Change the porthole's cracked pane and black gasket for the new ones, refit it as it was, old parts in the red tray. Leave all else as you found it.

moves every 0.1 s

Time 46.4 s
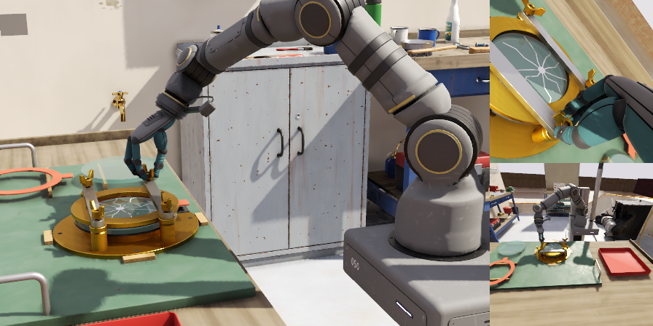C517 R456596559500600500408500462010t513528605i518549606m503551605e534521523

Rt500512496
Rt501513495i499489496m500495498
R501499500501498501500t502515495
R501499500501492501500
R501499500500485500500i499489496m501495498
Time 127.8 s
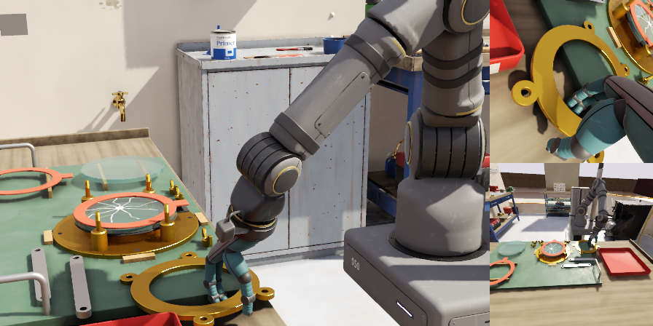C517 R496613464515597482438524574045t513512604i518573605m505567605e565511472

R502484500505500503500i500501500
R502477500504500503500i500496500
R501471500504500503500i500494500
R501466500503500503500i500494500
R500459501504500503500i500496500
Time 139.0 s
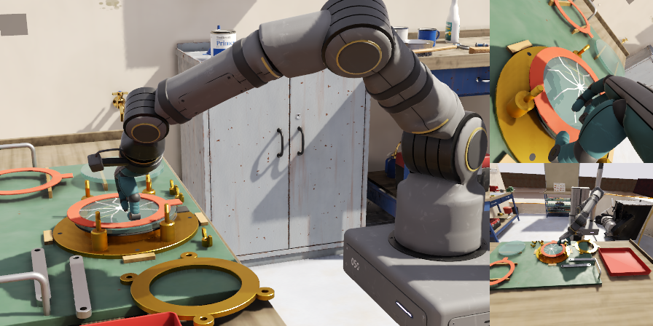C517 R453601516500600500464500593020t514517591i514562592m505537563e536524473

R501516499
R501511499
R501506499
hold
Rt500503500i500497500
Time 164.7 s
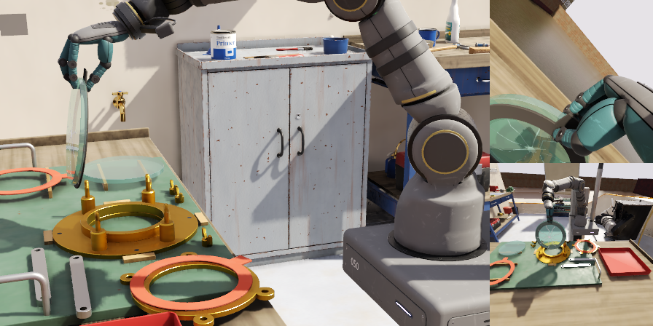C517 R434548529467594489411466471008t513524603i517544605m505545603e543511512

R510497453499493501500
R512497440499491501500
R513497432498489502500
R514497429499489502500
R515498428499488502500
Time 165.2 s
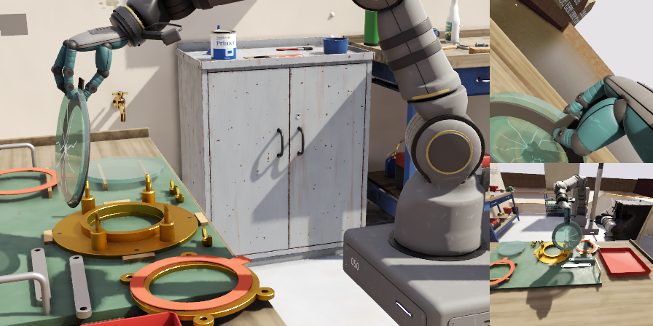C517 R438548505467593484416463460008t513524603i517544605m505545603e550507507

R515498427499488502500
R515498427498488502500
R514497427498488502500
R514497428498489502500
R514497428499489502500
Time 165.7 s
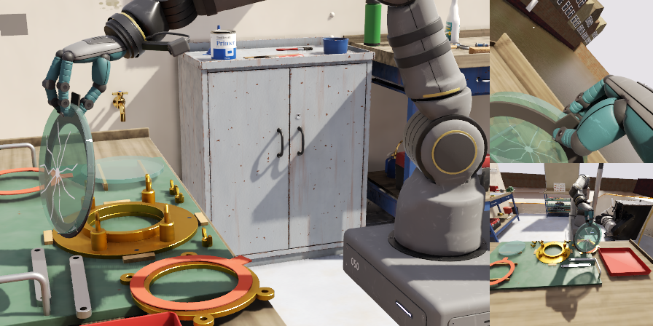C517 R442548476468592477424461448008t513524603i517544605m505545603e554506502

R515497427499489502500
R515497427499488502500
R515497427498488502500
R514497427498488502500
R514497428498488502500
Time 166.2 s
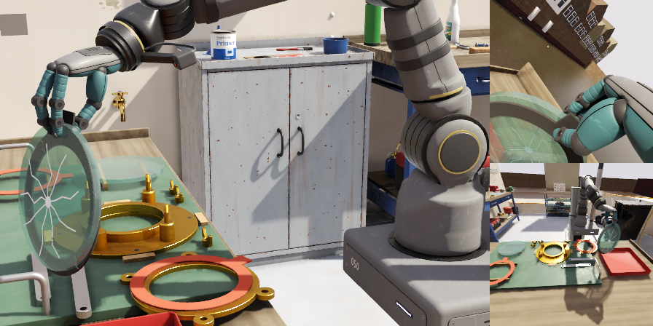C517 R447548447470591471434458437008t513524603i517544605m505545603e553506498

R514497428498488502500
R514497428498489502500
R514498428498489502500
R514501429498488502500
R514507434498488503500
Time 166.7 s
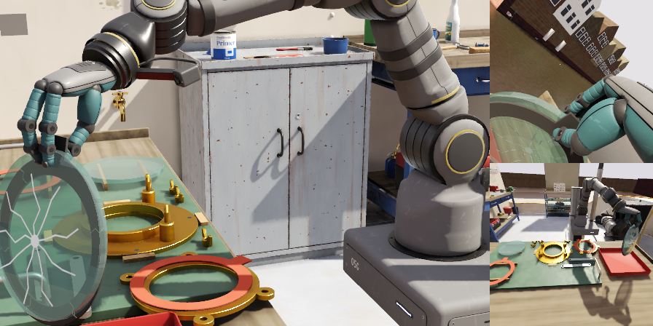C517 R451548418474590464446456428008t514524603i517544605m505545603e546510492

R512520450497491503500
R511532468496495504500
R508541485495498503500t503526490i498479488m499494497
R507544497496499503500e484508512
R506540503496500503500e484508514
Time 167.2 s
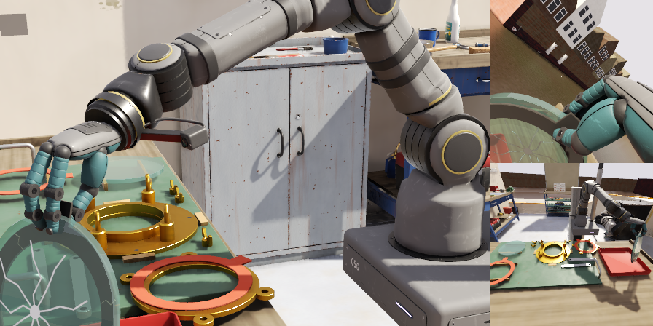C517 R454562407473587458453450427008t513525603i518544605m503546604e540514491

R506531505e487507514
R506523506497500502500e489505513
R507518507e492503512
R508516508497500502500
R509514510497500502500
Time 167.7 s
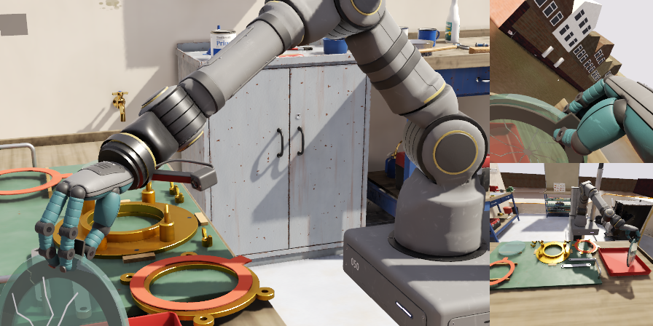C517 R456572410471585455454447429008t512525603i518544605m503546604e536515496

R512514515495500503500
R516514521494500505500
R519516527492500506500
R520519531491500506500
R519523531490501506500
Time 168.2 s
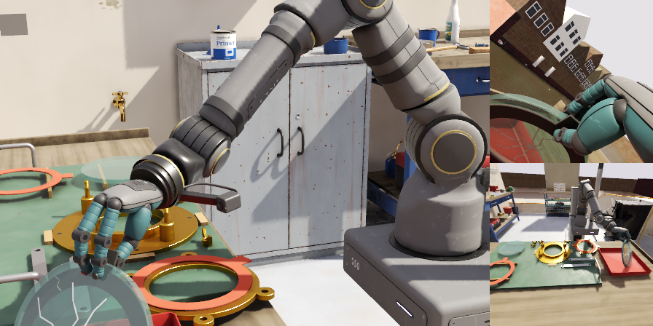C517 R462578419466578447458437435008t512524603i518543605m503545604e539513499

R519527530491501506500
R519529528492500505500
R518532526494500504500
R517533523496500503500t505528488i498482489m501495498
R516535521497500502500
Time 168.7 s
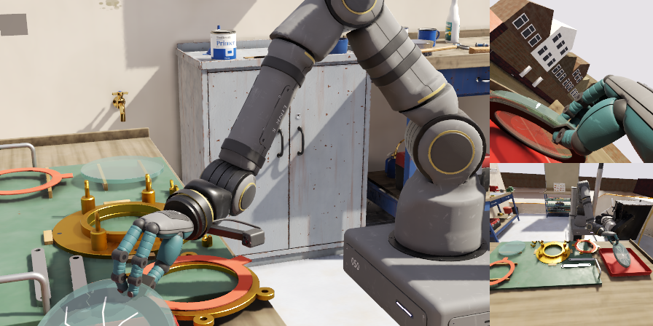C517 R469590429461570440462429441008t512522604i518541604m504544603e537515501

R514535517
R511534514501500499500t503522492i499487493m500498499
R507529508504500497500t501508498i500495498m500499499
R503524502507500496500t499499500i500499500m500499499
R500518497508500495500t499499500i500498499m500498499
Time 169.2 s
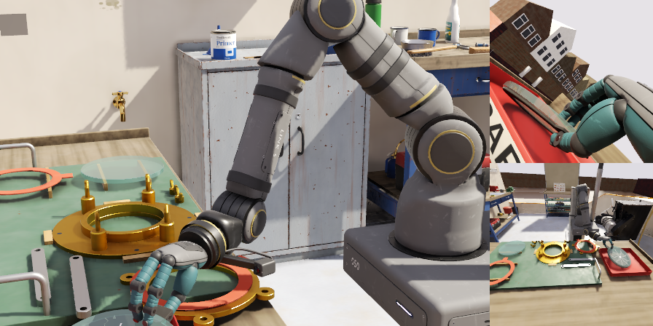C517 R472602434461571441461429441018t512517604i518547606m504548604e530520503

R498515494509500494500t499501500i500498499m500498499
R497513492509500494500t500503500i500498499m500499499
R497512492509500494500t500503500i500503499m500504499
R497512493511500493500t500501499i500513498m500511499e502499489
R497511493512500493500t500500499i500518498m499516500e505497486
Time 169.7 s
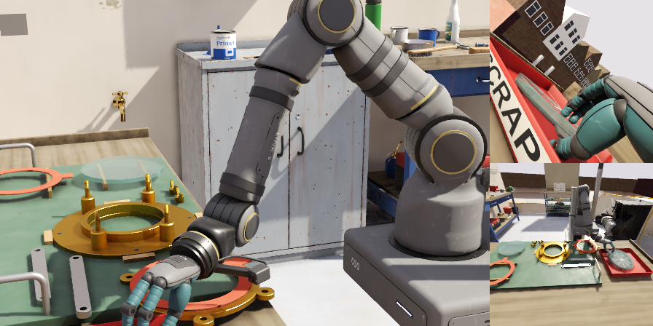C517 R470608432467580450456440433033t512511604i518556605m504557604e530521500

R499509495512500493500t500500499i499518498e507495487
R501507498511500493500i500508500m500506501
R504504504508500495500t501503500i500500501m500500501
R507501509506500497500i500496502
R509496511504500498500t501504501
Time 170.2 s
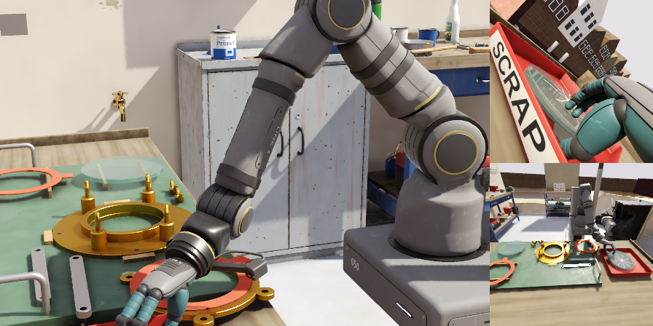C517 R471611433473588460452452427042t513511604i518566605m503565605e532519497

R509493511
R507493508
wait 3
Rt500499500
hold
R501497500t500498500
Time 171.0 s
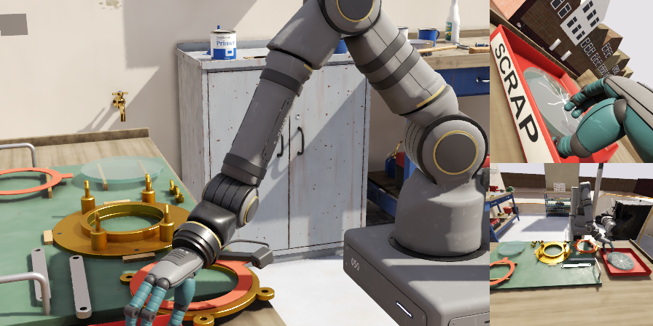C517 R473609435474588461452453426039t513514605i518565606m503565605e535516498

R501489500501500499500
R501478500502500498500t500498500
R503469502505499497500t500500499
R505462504507499496500t500502500
R508455509511499493500
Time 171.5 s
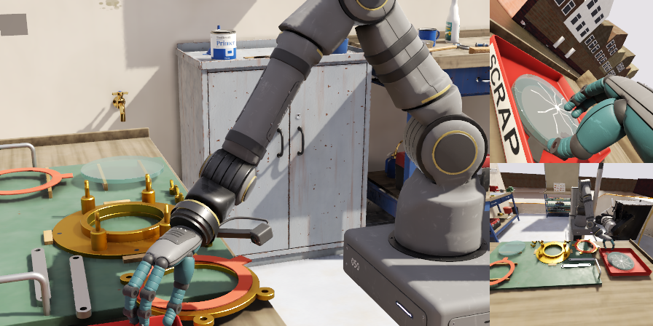C517 R473601436477591464451458424040t513513604i518565606m503565605e542511499

R510450513514500491500
R510452515515501491500
R509460514514501492500
R506474510
R504487505505501497500
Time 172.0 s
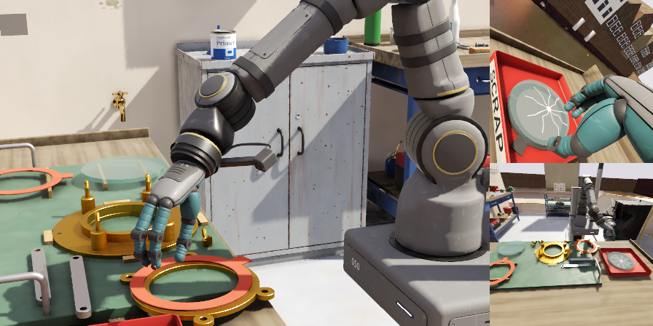C517 R477584442488597480448477418038t513514605i518565606m503565605e557505499

R502495502
hold
hold
hold
hold
B499494500
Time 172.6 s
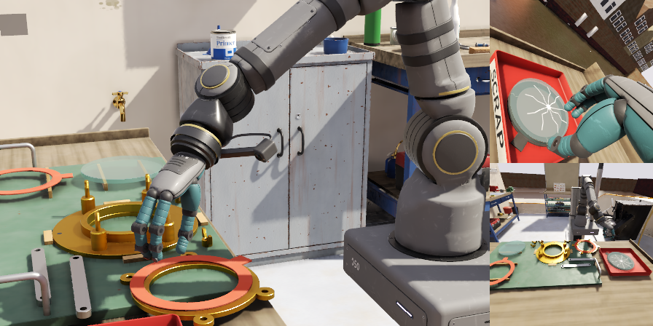C517 R477583442489598482447479418038t513514605i518565606m503565605e558505499

B498483500
B497470501
R500499502500500500500 B496459501
B494450501
B493443501
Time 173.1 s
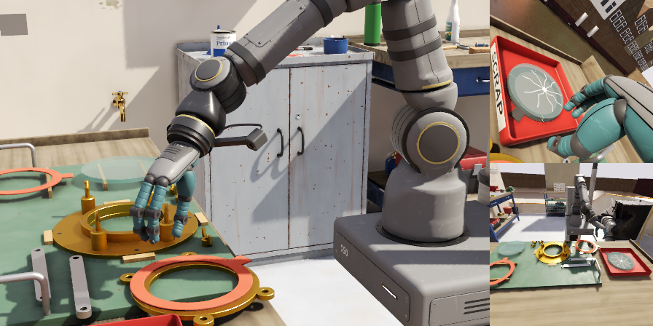C517 R474583459489598482447479418038t513514605i518565606m503565605e555505516

B493438501
B493435501
B492434501
B492436501
B493440501
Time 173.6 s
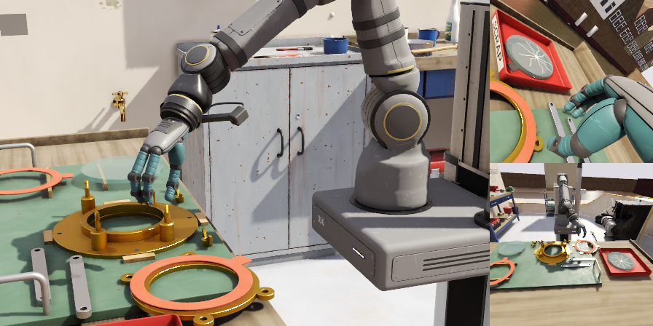C517 R468582493489598482447479418038t513514605i518565606m503565605e549505549

B493447501
B494456501
B496466501
B498477501
B499489500
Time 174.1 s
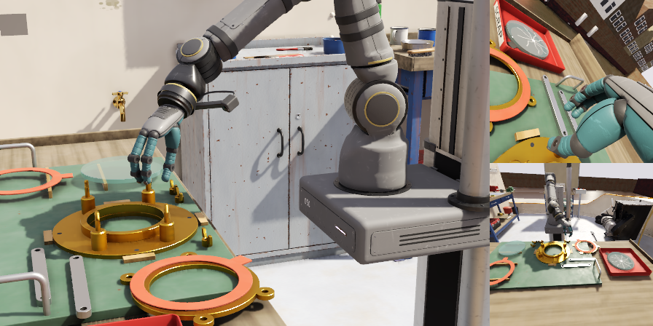C517 R465582514489598482448479418038t513514605i518565606m503565605e545505571

hold
hold
hold
hold
hold
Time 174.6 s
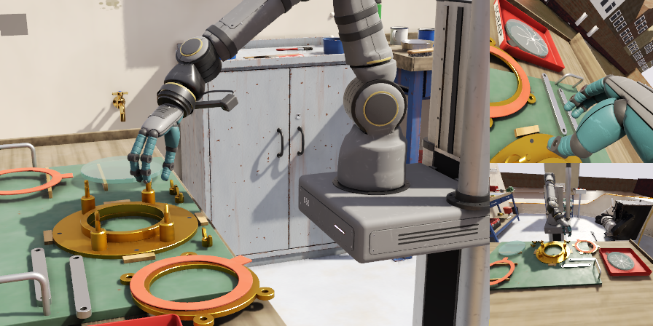C517 R465582514489598482447479418038t513514605i518565606m503565605e545505572

hold
R500501499
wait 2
Ri500501500
Rt500495501i500506501m500494497
Rt500487501i498514501m501479485
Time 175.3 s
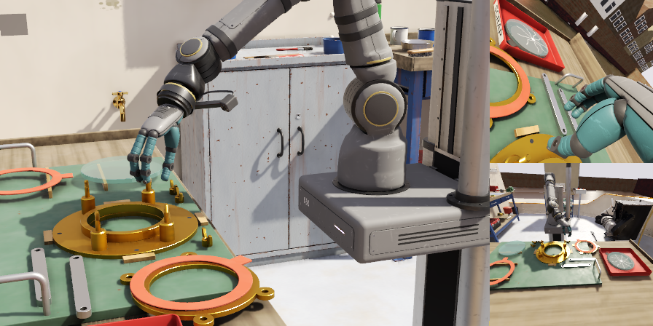C517 R465583514489598482447479418039t513513605i518566606m503564605e545505571

Rt500480499i496520499m501475472
Rt500480498i496518497m502480463
Ri497511497m501491475
Rm501499487
Rm500499495
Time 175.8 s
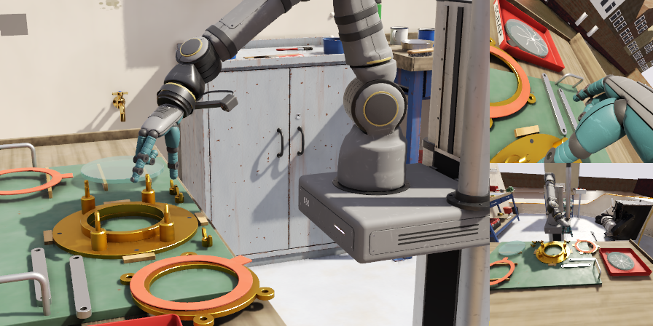C517 R465583514489598482447479418060t513490603i513589604m505537566e545505571

Rm500500496
Rm500499498
hold
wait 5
R491501510500505499500t500507501i500492501
R481502522501511498500t500510499i500487495
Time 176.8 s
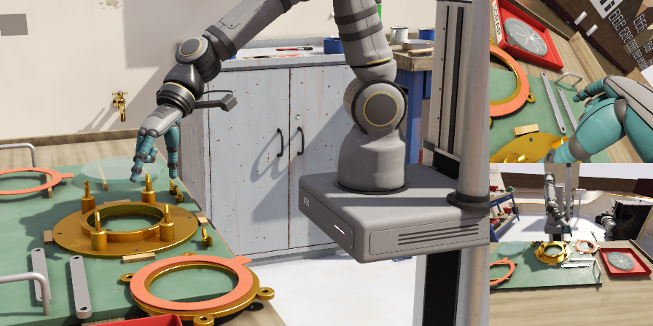C517 R464583516489598482445479419055t513493604i513584605m505536563e545505571

R469503536502517497500t500514493i500484489
R462503545502521497500t500513487i500488487
R457503550502524496500t500511488i500490491
R455504553502525496500t500511492i500491496
R454504554502526496500t500509497i500497499
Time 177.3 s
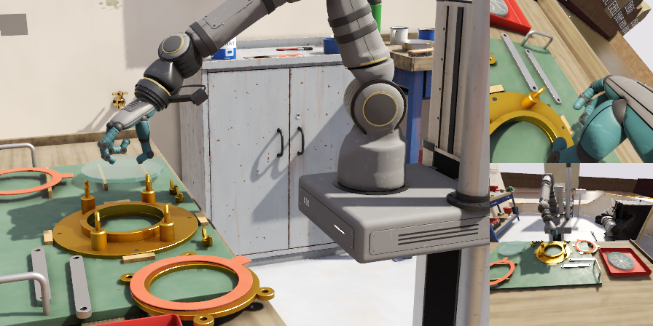C517 R448584534490599488423484438025t513512591i513564591m505536563e540506573

R454504555502526496500t500504499i500496500
R454504554503526496500t500500499i500499500
R454504554503525496500t500505499i501492498m500500498
R454504554503525496500t500502500i500499500m500500499
R454504554502526496500t501504500i501495499m500500499
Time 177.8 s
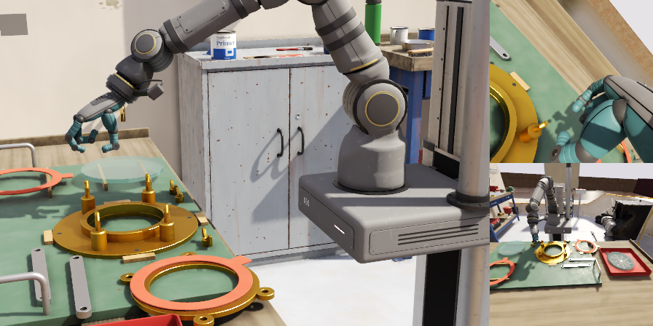C517 R430585557493600494406491468018t513518590i514559591m505536562e531510572

R454504554502526496500t500498500i499503501m500500501
R454504554503526497500t500499500
R454504554503526497500
R455505553503525497500
R458509550502524496500
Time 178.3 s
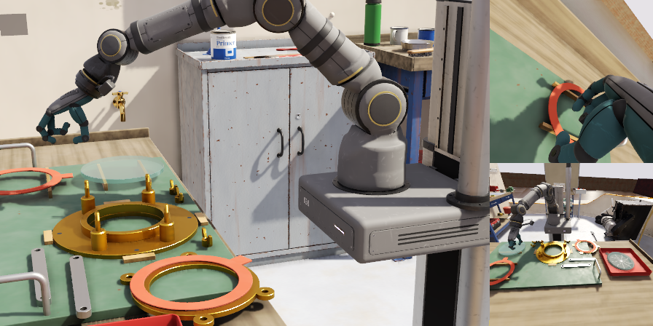C517 R412587579497600498400497503020t513517590i514562591m505536562e517521569

R463515544502522497500
R473524531502516498500
R484528518
R493523507
hold
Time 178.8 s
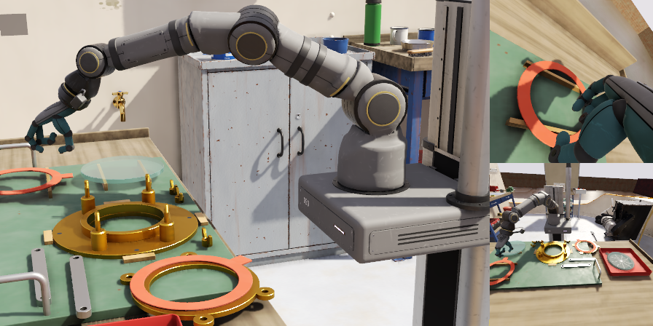C517 R403595590500600501402500520020t513517590i514562591m505536562e506535570

R500506500
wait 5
R500500499
hold
R500501499
hold
hold
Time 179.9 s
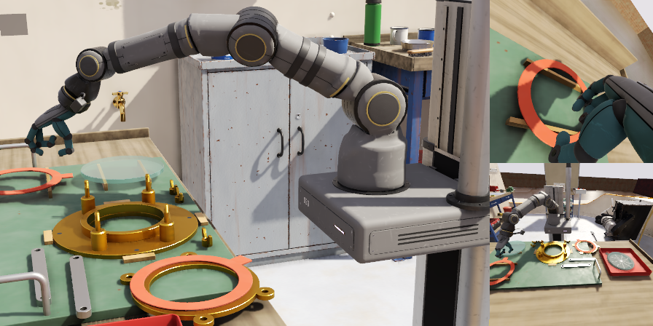C517 R403596590500600501402500520020t513517590i514562591m505536562e505535570

hold
R501509499
R501519499499500500500
R501524499
R500525499
R500523499
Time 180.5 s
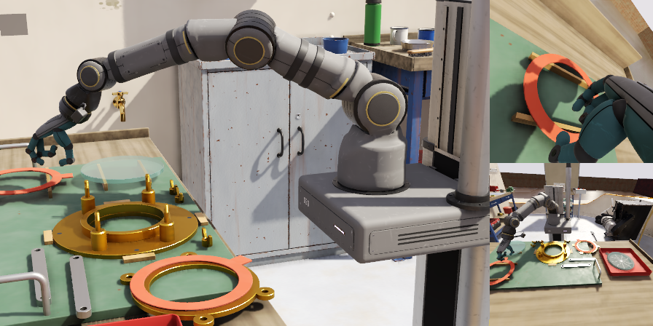C517 R403602590500600500402500520020t513517590i514562591m505536562e504537571

R501522499
R501520499
R501519499
R500514499
hold
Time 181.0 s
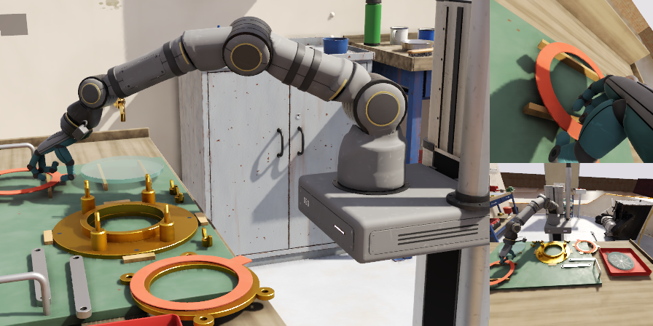C517 R403610590500600500402500520020t513517590i514562591m505536562e503540571

hold
Rt500502500i500497500
Rt501505500i501495500
R501500499
Ri501495500
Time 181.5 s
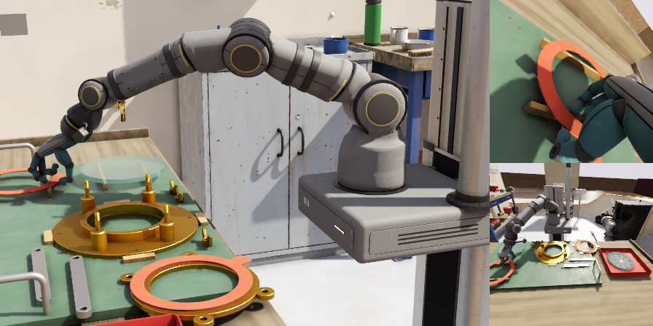C517 R403611590500600500402500520014t514520590i514558591m505536562e503540571

Ri500495500
Rt500502500
Rt500502500i500495500
Rt500503500i500495500
Rt500503500
